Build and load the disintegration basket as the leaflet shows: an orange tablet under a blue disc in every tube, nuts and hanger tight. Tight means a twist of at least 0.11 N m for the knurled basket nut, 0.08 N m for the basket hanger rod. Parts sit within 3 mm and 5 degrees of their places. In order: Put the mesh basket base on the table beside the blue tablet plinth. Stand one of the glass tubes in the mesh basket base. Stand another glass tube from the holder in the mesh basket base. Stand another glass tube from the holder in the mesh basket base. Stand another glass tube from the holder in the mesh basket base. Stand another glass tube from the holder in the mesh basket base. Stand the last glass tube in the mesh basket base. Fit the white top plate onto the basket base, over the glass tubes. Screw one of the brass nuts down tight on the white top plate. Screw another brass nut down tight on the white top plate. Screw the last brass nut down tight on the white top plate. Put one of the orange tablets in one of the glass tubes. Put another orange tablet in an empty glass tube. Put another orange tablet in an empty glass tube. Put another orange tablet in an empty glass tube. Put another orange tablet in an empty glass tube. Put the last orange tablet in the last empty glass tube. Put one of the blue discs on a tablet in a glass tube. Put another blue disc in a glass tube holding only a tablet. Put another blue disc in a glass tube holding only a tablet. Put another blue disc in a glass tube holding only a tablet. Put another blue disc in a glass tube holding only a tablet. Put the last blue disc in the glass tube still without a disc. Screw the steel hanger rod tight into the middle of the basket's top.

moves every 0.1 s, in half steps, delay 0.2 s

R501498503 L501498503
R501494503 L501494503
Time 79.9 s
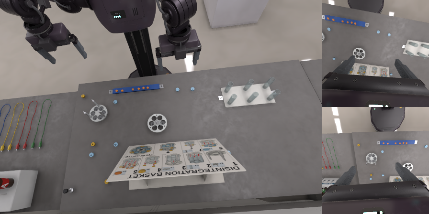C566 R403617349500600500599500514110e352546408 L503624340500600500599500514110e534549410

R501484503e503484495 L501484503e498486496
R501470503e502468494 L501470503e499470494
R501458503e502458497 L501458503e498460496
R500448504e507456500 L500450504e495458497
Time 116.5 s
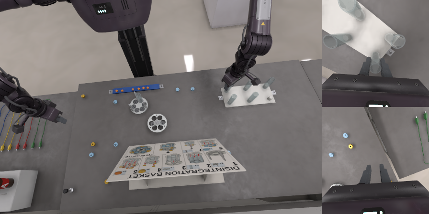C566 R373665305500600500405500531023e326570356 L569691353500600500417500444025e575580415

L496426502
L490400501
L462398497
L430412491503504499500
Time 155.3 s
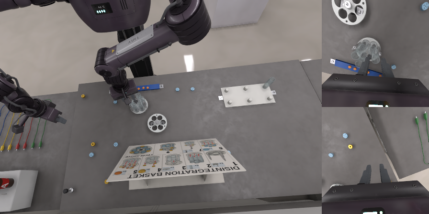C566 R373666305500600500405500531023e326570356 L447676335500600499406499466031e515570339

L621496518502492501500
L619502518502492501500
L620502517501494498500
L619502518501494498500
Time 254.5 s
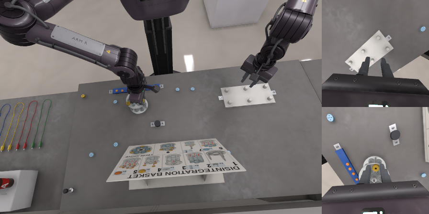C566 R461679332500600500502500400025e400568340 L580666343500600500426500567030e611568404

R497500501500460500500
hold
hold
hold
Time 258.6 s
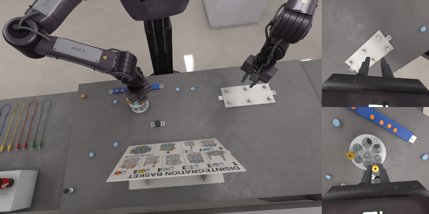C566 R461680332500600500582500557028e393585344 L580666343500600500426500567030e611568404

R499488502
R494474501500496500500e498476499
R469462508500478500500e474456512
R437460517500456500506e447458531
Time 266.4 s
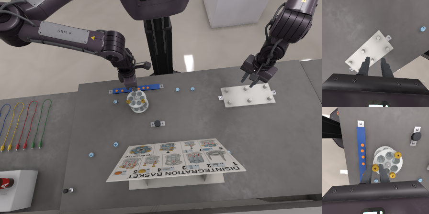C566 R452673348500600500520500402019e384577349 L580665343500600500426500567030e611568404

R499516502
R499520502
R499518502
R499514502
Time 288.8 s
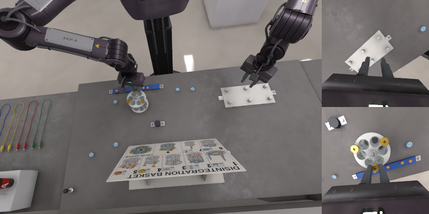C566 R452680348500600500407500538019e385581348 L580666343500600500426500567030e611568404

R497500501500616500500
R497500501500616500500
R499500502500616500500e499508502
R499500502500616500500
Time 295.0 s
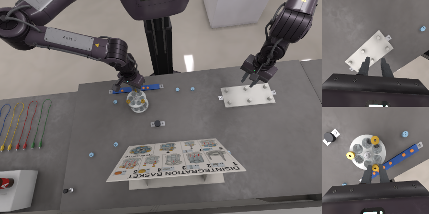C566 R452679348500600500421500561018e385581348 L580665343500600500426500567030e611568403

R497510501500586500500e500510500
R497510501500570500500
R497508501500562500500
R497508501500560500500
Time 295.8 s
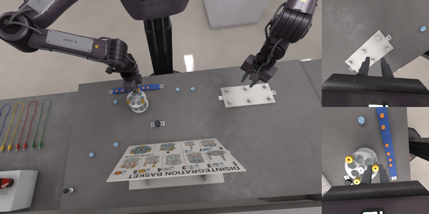C566 R452679348500600500522500598018e384586350 L580665343500600500426500567030e611568403

R496510502500536500500
hold
hold
R497508501500516500500
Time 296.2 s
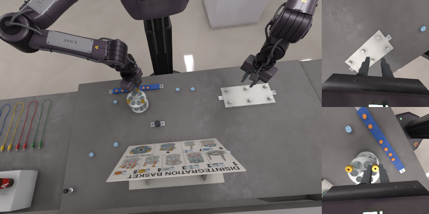C566 R452680348500600500548500588019e383586350 L580666343500600500426500567030e611568403

R497510501500532500500
R497508501500536500500
R496508502500534500500
R496508502500520500500
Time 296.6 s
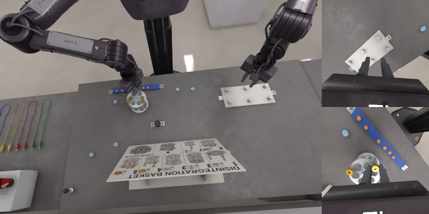C566 R452680348500600500561500580019e383587350 L580665343500600500426500567030e611568403

R496506502500506500500
hold
hold
R498502503e506492494
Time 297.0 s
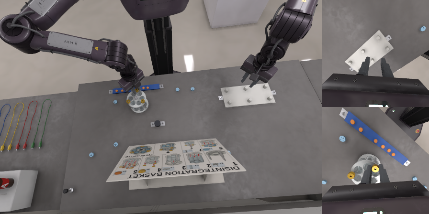C566 R452680348500600500570500571019e383587351 L580666343500600500426500567030e611568403

R498500503500500500510e504486493
R496500502500500500508
hold
hold
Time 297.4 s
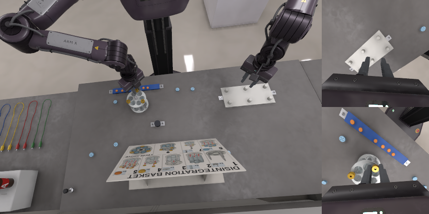C566 R452680348500600500571500571019e383586350 L580666343500600500426500567030e611568403

hold
hold
R499496502
R501484503e506482494
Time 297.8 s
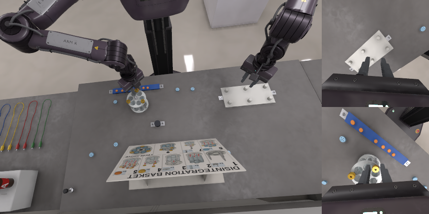C566 R452680348500600500570500571027e383586350 L580665343500600500426500567030e611568404

R502470504500494500500e505466492
R510456514500474500500e514452485
R521450527500450500495e526450481
R528468539500430500500e539468475
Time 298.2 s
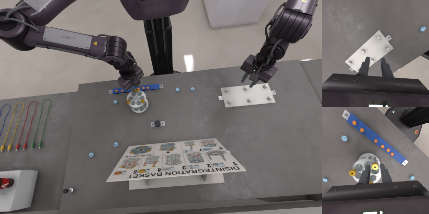C566 R453674349500600500564500577027e385579348 L580665343500600500426500567030e611567403

R533492545500418500500e546490472
R537510547500414500500e555506469
R533524545500416500500e556512472 Le499506497
R522558533500442500500e546532477
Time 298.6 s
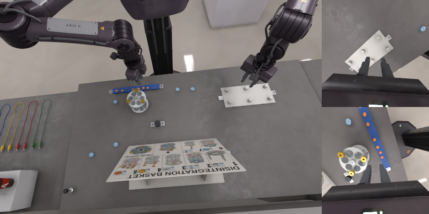C566 R461671358500600500509500600022e395575342 L580665343500600500426500567030e611567403

R511586516500472500500e532552487
R503574507501488498500
R498548503
R496522502498502499500
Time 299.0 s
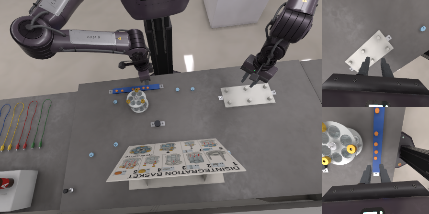C566 R464686363499600501479499598022e403584339 L580666343500600500426500567030e611568404

hold
hold
hold
R497508501
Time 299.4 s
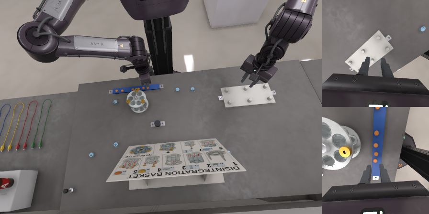C566 R464689363500600500480500598022e403586339 L580665343500600500426500567030e611568404

R497520501
R497534501
R499540502
R498534503
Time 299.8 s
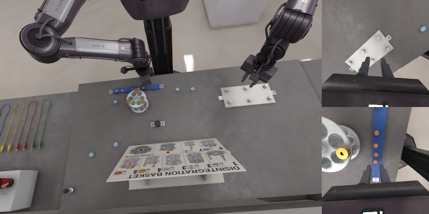C566 R464694362500600500480500598022e403589340 L580665343500600500426500567030e611568404

R498522503
hold
hold
hold
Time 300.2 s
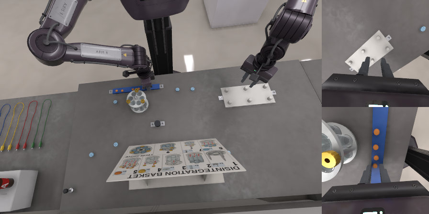C566 R464699363500600500480500598022e404592340 L580666343500600500426500567030e611568404

R498500499500500500488
hold
R499500502
hold
hold
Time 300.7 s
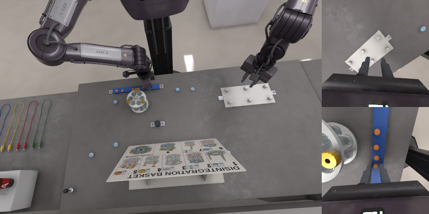C566 R464699362500600500480500598016e404592340 L580666343500600500426500567030e611568404

hold
R499498502498500499497
hold
hold
R496486502
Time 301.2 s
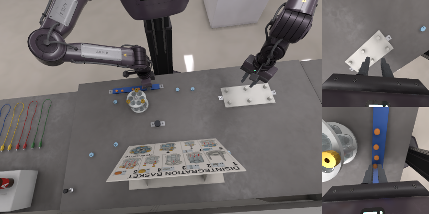C566 R464699363500600499480500598012e404592340 L580666343500600500426500567030e611568404

R496468502
R499442502e496462495
R497420498500498500500e492448497
R485412483502494501500e472438506
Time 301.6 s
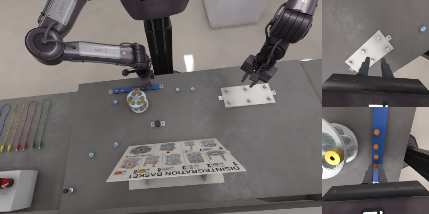C566 R464696363500600500480501598012e403590340 L580666343500600500426500567030e611568404

R469418466502488501500
R452442441500480500500
R439466424500472500500
R438480423500472500500
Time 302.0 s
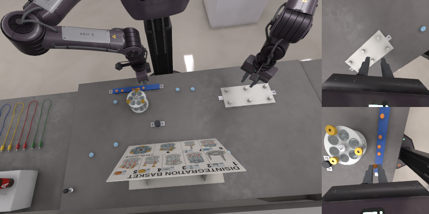C566 R460676357500600500473500596012e392575344 L581666343500600500426500567030e611568404

R445486430500476500500
R462498452500484500500
R478508474500490500500
R491506492
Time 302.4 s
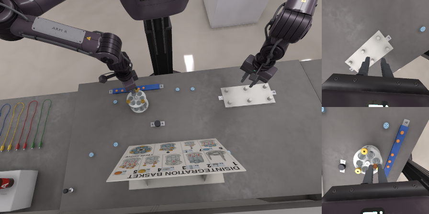C566 R447672340500600500455500589012e381572352 L580665343500600500426500567030e611568404

R497502501499500502500
hold
hold
R498508503
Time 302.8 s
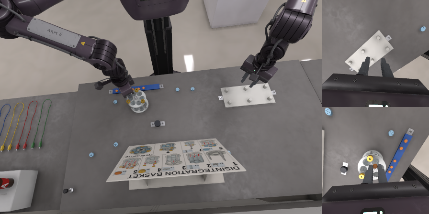C566 R446673338500600500452500588012e381572352 L580666343500600500426500567030e611568404

R498518503
R499524502e510506492
R499526502
R499522502
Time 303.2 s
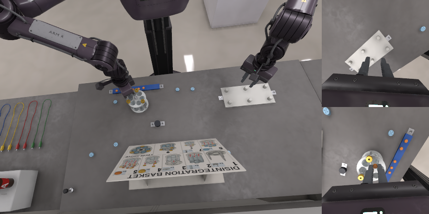C566 R446676338500600500452500588012e382573351 L580665343500600500426500567030e611568404

R499516502498500499505
R499510502
hold
hold
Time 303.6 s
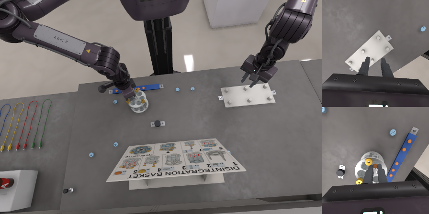C566 R446681338500600500452500588012e382575350 L580665343500600500426500567030e611568404

hold
hold
R498484503
R498466503
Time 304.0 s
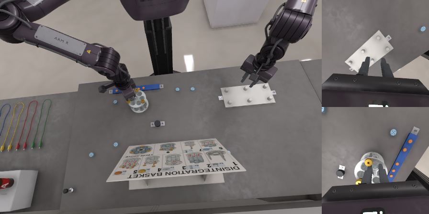C566 R446681338500600499452500588017e382575350 L580665343500600500426500567030e611568404

R501442506
R508428517
R523462550e513482491
R538510581502500501505e536504469
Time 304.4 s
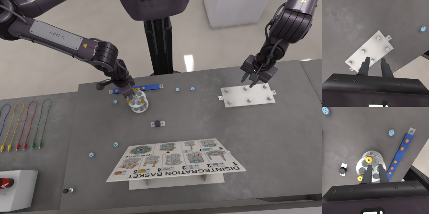C566 R446671339500600499452501588017e380570352 L580665343500600500426500567030e611568404

R545536593e556526457
R541548588e564540455
R529564563e555546466
R516574538
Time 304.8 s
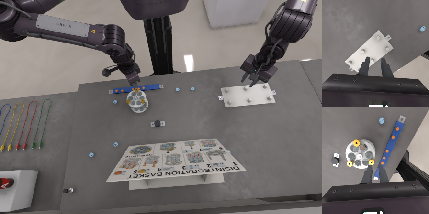C566 R455674356500600500452500588021e391575344 L580666343500600500426500567030e611568403

R504562517
R500538504
R496518502
hold
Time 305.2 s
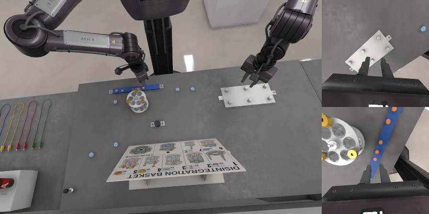C566 R458688363499600500452500588022e397584342 L580666343500600500426500567030e611568404

hold
hold
R500508500
R500520500
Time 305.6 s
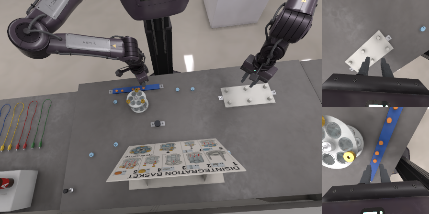C566 R458689363500600500452500588022e397584342 L580665343500600500426500567030e611568404

R499532502
R499540502
R496534502
R497520501
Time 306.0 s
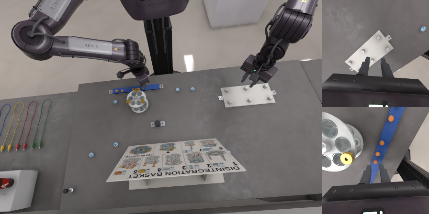C566 R458695363500600500452500588022e398589342 L580666343500600500426500567030e611568404

R499508502
hold
R499500502
R499500502498500499488
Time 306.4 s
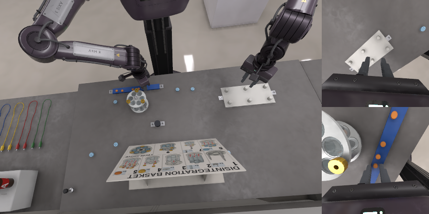C566 R458699363500600500452500588022e398590342 L580666343500600500426500567030e611568404

hold
hold
hold
hold
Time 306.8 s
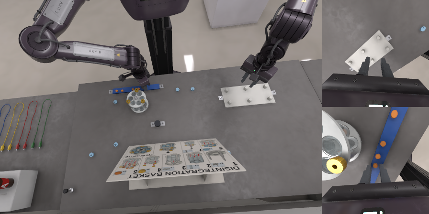C566 R458699363500600499452501588022e398590342 L580666343500600500426500567030e611568404

hold
hold
R497500501500500500497
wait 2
R499484502
R499464502e498474496
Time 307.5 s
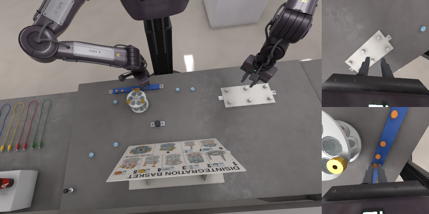C566 R458699363500600499452500588012e398590342 L580666343500600500426500567030e611568404

R499436502e492458497
R497414498e481446500
R490410475e471438508
R483418449
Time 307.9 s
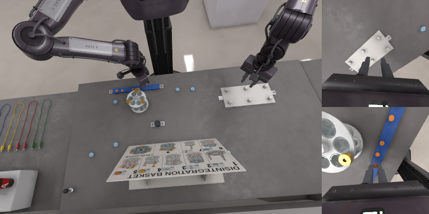C566 R458691363500600499452501588012e397585342 L580666343500600500426500567030e611568404

R475438420
R471462401
R470476398
R474484410e489484510
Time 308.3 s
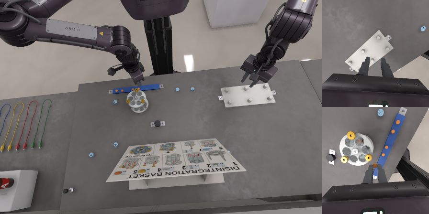C566 R454673349500600499452501588012e386572347 L580665343500600500426500567030e611568404

R483502444
R492518476
R496516495
hold
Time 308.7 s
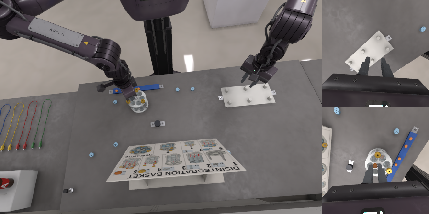C566 R450671332500600500452500588012e385571349 L580666343500600500426500567030e611568404

hold
R500510504
R501520506
R501528506
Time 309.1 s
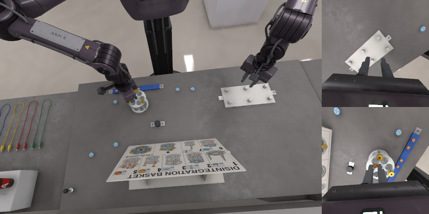C566 R449673332500600499452500588012e385571349 L580665343500600500426500567030e611568404

R499532502
R499524502
R499514502501498498505
hold
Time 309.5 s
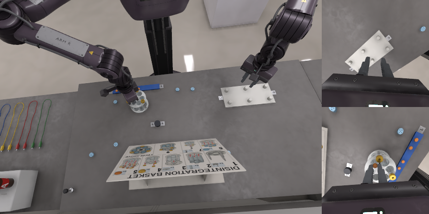C566 R450680332500600500452500588012e387575347 L580666343500600500426500567030e611568404

R499500502500500500500
R499498502
hold
hold
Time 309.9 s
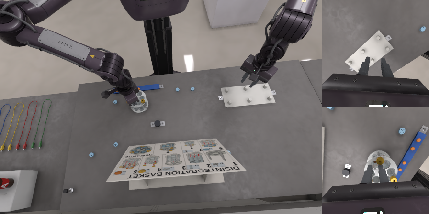C566 R450681332500600500451500587017e387575347 L580665343500600500426500567030e611568404

R499486502
R498468503
R498444506500496500500e490468508
R499428513500488500500
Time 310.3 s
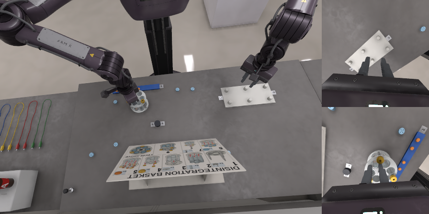C566 R450679332500600500451500587017e386575347 L580666343500600500426500567030e611568404

R500454538500462500500
R500492564500436500505
R500518575500424500500
R498528577500422500500e509508494
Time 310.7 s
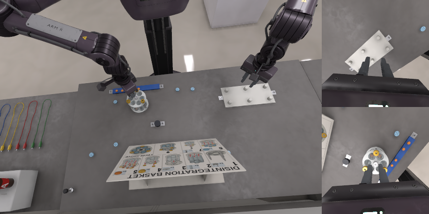C566 R450668338501600500434500575017e383568350 L580666343500600500426500567030e611568404

R500532575500422500500e517506487
R500540571500428500500e516524486
R500558552500448500500e509554489
R500572531500470500500e510564492
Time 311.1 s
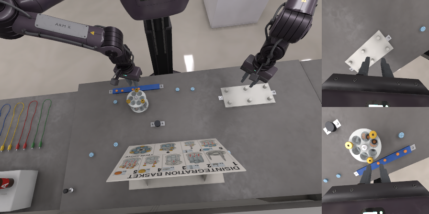C566 R450676357500600500402500518022e385572348 L580665343500600500426500567030e611568404

R497560512500488500500e509542494
R498536503
R499516502
hold
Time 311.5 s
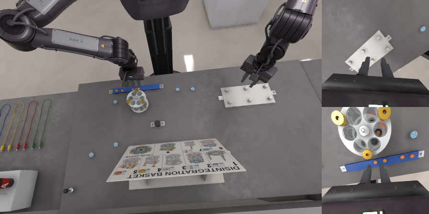C566 R450689360500600500400500505022e388582347 L580665343500600500426500567030e611568403

hold
hold
R500508500
R498520499
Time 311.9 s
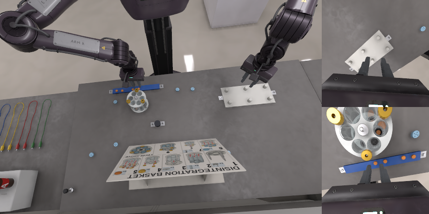C566 R450689360500600500400500505022e388582347 L580666343500600500426500567030e611568404

R497532501e498528503
R499540502e496540507
R499534502
R499520502
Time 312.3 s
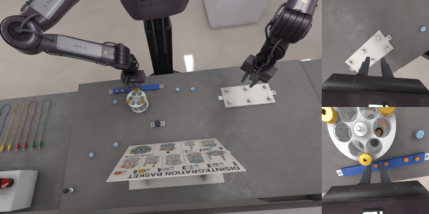C566 R450696360500600500400500505022e388588347 L580666343500600500426500567030e611568404

R499510502
hold
hold
R499498502498500499488
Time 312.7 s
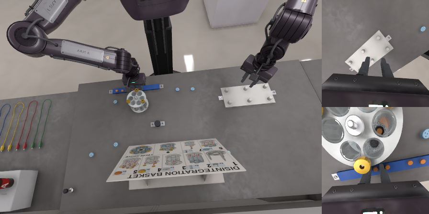C566 R450699360500600500400500505022e388590347 L580665343500600500426500567030e611568404

hold
hold
hold
hold
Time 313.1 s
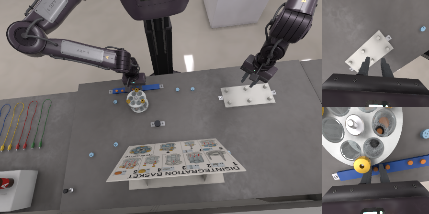C566 R450699360500600500400500505012e388590348 L580665343500600500426500567030e611568404

hold
R499486502500500500497
R499468502
R497442501
R500422496
